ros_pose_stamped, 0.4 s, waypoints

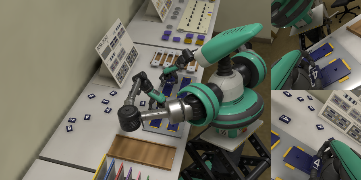R 475 -70 826, -11 6 -99, 86 51 -7, 21, tips 17 22 107, 17 70 108, 6 45 63, -10 43 56, -22 41 51. L 338 163 826, -12 5 -99, 86 50 -7, 20, tips 17 -22 107, 18 -70 108, 6 -45 63, -10 -43 56, -22 -42 51. Base. Camera -546 1163 2023, 57 -54 -62, -68 -73 0
right_pose: {position: {x: 0.4753, y: -0.0701, z: 0.8255}, orientation: {x: -0.497, y: -0.865, z: 0.002, w: 0.065}}
right_gripper: {position: 0.0208}
right_thumb: {thumb_x: 0.0167, thumb_y: 0.0218, thumb_z: 0.1067}
right_index: {index_x: 0.0168, index_y: 0.0700, index_z: 0.1079}
right_middle: {middle_x: 0.0062, middle_y: 0.0451, middle_z: 0.0631}
right_ring: {ring_x: -0.0101, ring_y: 0.0432, ring_z: 0.0558}
right_little: {little_x: -0.0218, little_y: 0.0413, little_z: 0.0507}
left_pose: {position: {x: 0.3384, y: 0.1629, z: 0.8257}, orientation: {x: -0.501, y: -0.863, z: 0.006, w: 0.063}}
left_gripper: {position: 0.0203}
left_thumb: {thumb_x: 0.0171, thumb_y: -0.0222, thumb_z: 0.1067}
left_index: {index_x: 0.0177, index_y: -0.0703, index_z: 0.1082}
left_middle: {middle_x: 0.0063, middle_y: -0.0447, middle_z: 0.0630}
left_ring: {ring_x: -0.0101, ring_y: -0.0427, ring_z: 0.0560}
left_little: {little_x: -0.0217, little_y: -0.0423, little_z: 0.0506}
base: {forward: 0.0000, left: 0.0000, turn_left: 0.000}

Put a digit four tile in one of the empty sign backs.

right_pose: {position: {x: 0.4727, y: -0.0646, z: 0.8100}, orientation: {x: -0.492, y: -0.867, z: 0.002, w: 0.079}}
right_gripper: {position: 0.0052}
right_thumb: {thumb_x: 0.0166, thumb_y: 0.0292, thumb_z: 0.1037}
right_index: {index_x: 0.0181, index_y: 0.0607, index_z: 0.1046}
right_middle: {middle_x: 0.0062, middle_y: 0.0444, middle_z: 0.0627}
right_ring: {ring_x: -0.0102, ring_y: 0.0434, ring_z: 0.0556}
right_little: {little_x: -0.0214, little_y: 0.0413, little_z: 0.0507}
left_pose: {position: {x: 0.3346, y: 0.1679, z: 0.8102}, orientation: {x: -0.494, y: -0.866, z: 0.000, w: 0.082}}
left_gripper: {position: 0.0055}
left_thumb: {thumb_x: 0.0173, thumb_y: -0.0297, thumb_z: 0.1042}
left_index: {index_x: 0.0187, index_y: -0.0621, index_z: 0.1054}
left_middle: {middle_x: 0.0063, middle_y: -0.0447, middle_z: 0.0629}
left_ring: {ring_x: -0.0103, ring_y: -0.0430, ring_z: 0.0559}
left_little: {little_x: -0.0212, little_y: -0.0418, little_z: 0.0513}
base: {forward: 0.0000, left: -0.0001, turn_left: 0.000}
